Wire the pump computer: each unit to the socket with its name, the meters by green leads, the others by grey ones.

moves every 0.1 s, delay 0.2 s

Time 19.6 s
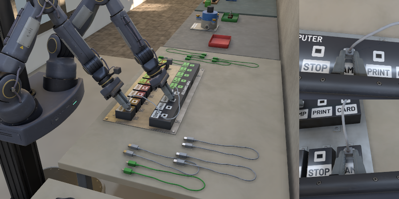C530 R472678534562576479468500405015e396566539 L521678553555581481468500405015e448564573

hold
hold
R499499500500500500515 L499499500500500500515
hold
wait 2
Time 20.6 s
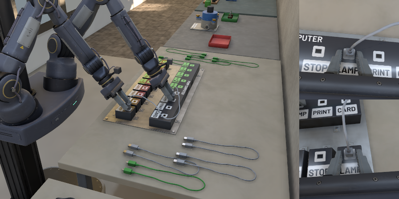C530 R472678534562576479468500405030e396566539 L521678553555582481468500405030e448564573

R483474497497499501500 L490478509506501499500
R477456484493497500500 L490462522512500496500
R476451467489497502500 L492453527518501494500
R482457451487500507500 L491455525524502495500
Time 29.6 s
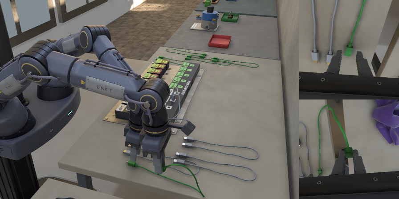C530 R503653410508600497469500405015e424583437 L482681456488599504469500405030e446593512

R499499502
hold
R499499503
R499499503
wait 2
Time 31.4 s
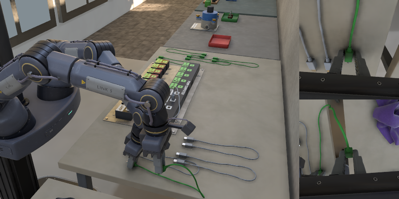C530 R503653410508600497469500405015e424583437 L479691457476596512454500411017e449606509

hold
L498498502
L495491504
L489484508
L478481515
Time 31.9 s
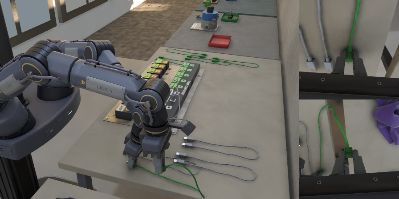C530 R503653410508600497469500405015e424583437 L479691457476596512454500411015e449605509

L465482522
L453488530
L446495535
L443500537
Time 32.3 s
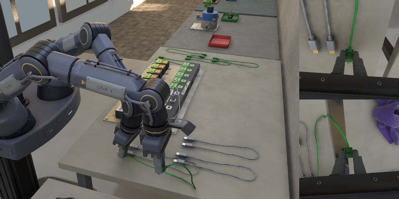C530 R503653410508600497469500405015e424583437 L468684463477597512454500411015e446591514

L446502535
L460509527
L473515518
L484517511
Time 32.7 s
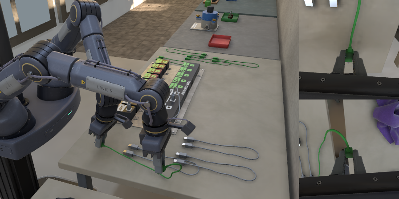C530 R502653410508600497469500405015e424583437 L446684477477597512454500411015e438573522

L490513507500500500512
L495508504
L498502502
hold
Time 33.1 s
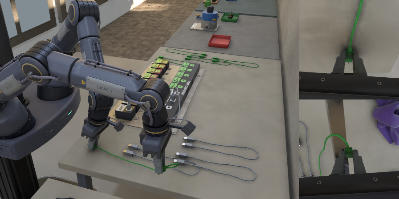C530 R503653410508600497469500405015e424583437 L440690481477597512454500411015e437573521

hold
hold
L500499501501500502500
L501498500504500509500
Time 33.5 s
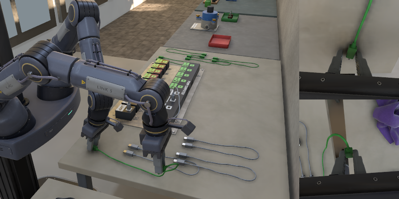C530 R503653410508600497469500405015e424583437 L440690481477597512454500411027e437573521

L502497499509500517500
L502497500513500525500
L500497501516500530500
L498498501515500528500
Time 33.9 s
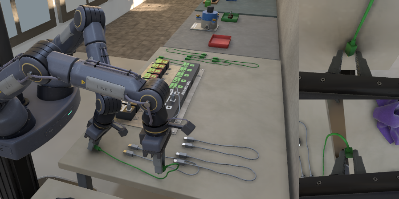C530 R503653410508600497469500405015e424583437 L441690481461590520454500411027e442578520

L497498502512500523500
L498498502507500514500
hold
hold
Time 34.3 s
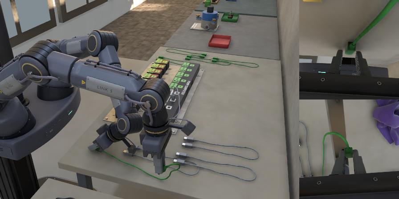C530 R503653410508600497469500405015e424583437 L441689481435568534454500411027e452599515

hold
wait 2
L502500499500502500500
L506500498500505500500
L509500496500507500500
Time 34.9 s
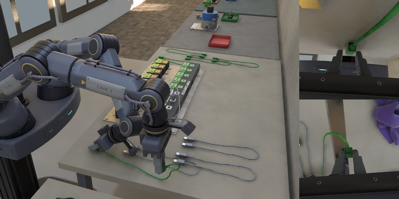C530 R503653410508600497469500405015e424583437 L441689481431564535454500411027e453602514

L510500495499508499500
L509499495499508499500
L507499497500506500500
L504499499500503500500
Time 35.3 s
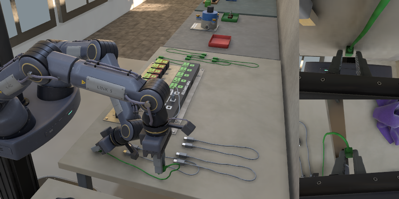C530 R503653410508600497469500405015e424583437 L445689479436564542445500416027e452606511

L501500501
hold
L500500502500500500473
L500499501
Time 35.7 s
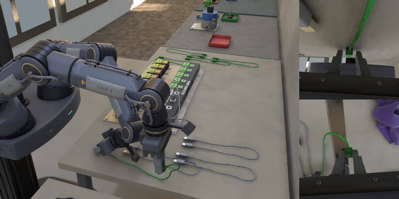C530 R503653410508600497469500405015e424583437 L446689478437564544442500419027e451608510

hold
L499499501
hold
hold
hold
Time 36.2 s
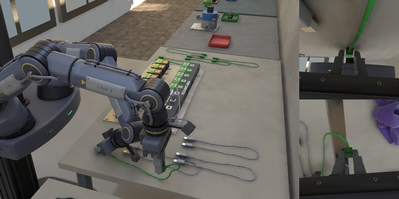C530 R503653410508600497469500405015e424583437 L446689478437564545442500419014e451609510

hold
R500498505499500499500 L503492504498500499500
R500497509499500497500 L508482507496499498500
R500495515499500496500 L518469514492497497500
R501494520498500495500 L527461520488495495500
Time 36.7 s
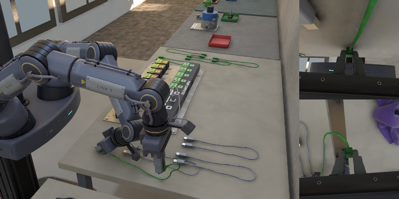C530 R503653410508600497469500405015e424583438 L447688478438565544442500419013e451607510

R502493528497500493500 L535456525484494492500
R503492533497500491500 L538454527482494490500
R503491536497500490500 L539454527481494488500
R503491537497500490500 L541455527482493486500
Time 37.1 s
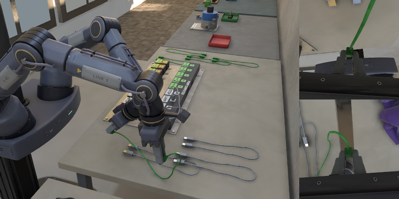C530 R504651418516599494469500405015e420575441 L457674485441575529447490416013e454589525

R503491536497500490500 L542463528484493485500
R503490537497500490500 L545470531485492485500
R503491536497500491500 L547480533487491485500
R503491537497500490500 L552486536488490485500
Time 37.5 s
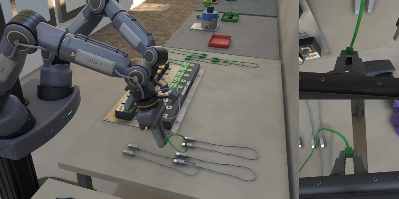C530 R505647435531594490469500405015e414566448 L476654498458591499452477415013e451570547

R503491536497500490500 L554489538490490484500
R502490536496500490500 L556490539491490483500
R502490536496500491500 L556489540492491482500
R503490537496500490500 L556489541493492481500
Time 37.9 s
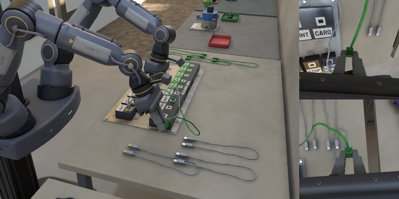C530 R507644450544589486469500405015e409560457 L498649514480596480459473413013e449564564

R503491536497500490500 L557488542495492481500
R502490536497500490500 L556489541497493481500
R502490535497500490500 L557488542498493480500
R502490536496500490500 L557488543499494479500
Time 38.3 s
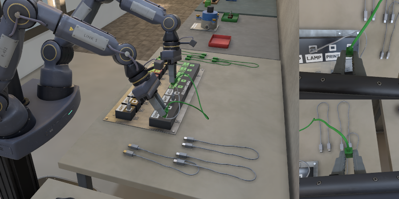C530 R508640465556581481468500405015e406556469 L522644531508595471462476411013e447563574

R502491535496500490500 L557487543501494479500
R502490534497500491500 L556487543502495479500
R502492528497500492500 L554487541503495480500
R501493523498500493500 L550488538504495481500
